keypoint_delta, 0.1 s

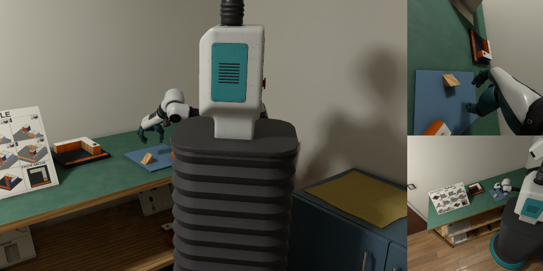R -205 545 1546, 4 91 40, -100 0 8, 46, tips 15 16 124, 24 78 125, 7 78 125, -10 40 66, -21 39 59. Base. Camera 639, 0 32 95, 100 -1 0

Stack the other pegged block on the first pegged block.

R548509494522495491518496519t500499500i500501500m500500500r500500500l500500500 B500500500
